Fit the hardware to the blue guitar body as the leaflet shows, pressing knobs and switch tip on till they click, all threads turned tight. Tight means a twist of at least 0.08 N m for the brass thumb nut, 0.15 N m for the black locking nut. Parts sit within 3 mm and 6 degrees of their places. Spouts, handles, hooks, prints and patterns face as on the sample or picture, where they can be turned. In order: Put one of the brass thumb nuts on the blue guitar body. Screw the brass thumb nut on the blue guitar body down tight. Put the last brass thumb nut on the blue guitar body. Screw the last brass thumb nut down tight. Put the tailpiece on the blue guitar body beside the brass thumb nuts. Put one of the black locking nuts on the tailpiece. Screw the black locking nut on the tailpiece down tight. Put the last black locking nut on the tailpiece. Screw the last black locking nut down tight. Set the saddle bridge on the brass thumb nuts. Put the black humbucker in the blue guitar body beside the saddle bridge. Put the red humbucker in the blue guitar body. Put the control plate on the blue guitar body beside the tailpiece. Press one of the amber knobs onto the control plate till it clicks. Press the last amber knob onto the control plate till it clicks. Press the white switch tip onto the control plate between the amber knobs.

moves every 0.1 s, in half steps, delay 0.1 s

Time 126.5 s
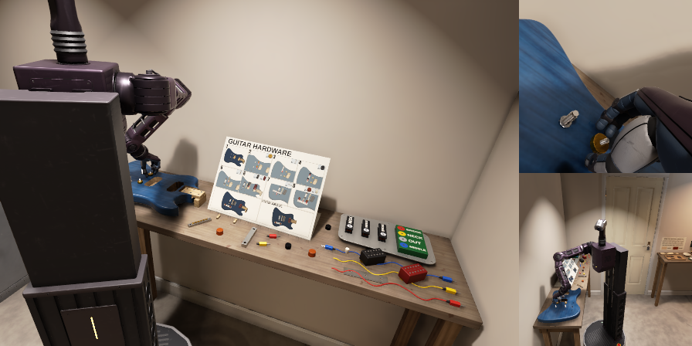C526 R386651534500600499531501595027t513520604i520559605m505559605r492534555l482533550e425559517

hold
R496500498500500500500t500501500m500499500
Rt500505500i500496501m500495500
R499500497
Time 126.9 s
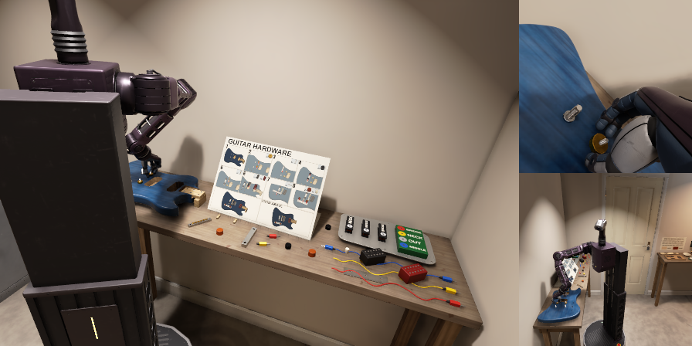C526 R386651534500600500525500597024t513521605i520558605m505558605r492534555l482533550e427560517

Rt500505500i500495500m500495500
Rt500504500i500493500m500495500
Rt500499500i500493500m500495500
Ri500494500m500499500
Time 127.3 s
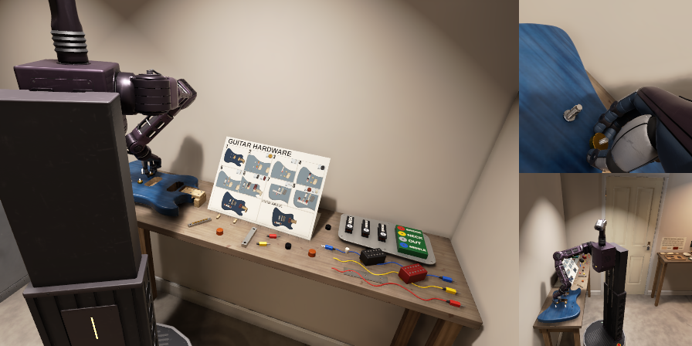C526 R386651534500600500525500597016t513524605i520552606m505553606r492534555l482533550e427560517

Rt500505499i499497499m500497499
Rt501514497i499496498m500495498r500500499l500500499
Rt501520494i498493497m499492496r500500497l500500498
Rt501515496i499494498m499494497l501500498
